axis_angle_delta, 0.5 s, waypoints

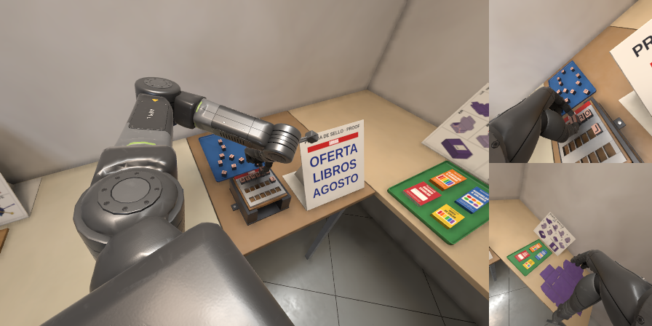R 540 -217 646, 0 0 -100, 100 0 0, 96, tips 15 -12 123, 21 106 124, 4 106 125, -13 107 122, -28 104 102. L 357 376 135, 0 0 -100, -27 -96 -1, 5, tips 15 -33 124, 15 -60 125, 7 -45 63, -10 -42 56, -22 -42 51. Base. Head 52 47. Camera 42 64 623, 42 54 -73, 79 -61 0

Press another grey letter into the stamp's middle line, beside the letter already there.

right position: -0.1 0.0 0.1; rotation: 0.19 -0.97 0.16 0.1
left position: 0.1 -3.2 -1.1; rotation: -0.20 0.18 0.96 2.1; gripper: 0.0; thumb: 0.1 -1.4 -0.4; index: 0.2 1.3 -0.4; middle: 0.0 0.0 0.1; ring: 0.0 0.0 0.0; little: 0.0 0.0 0.0
base: 0.0 0.0 0.0
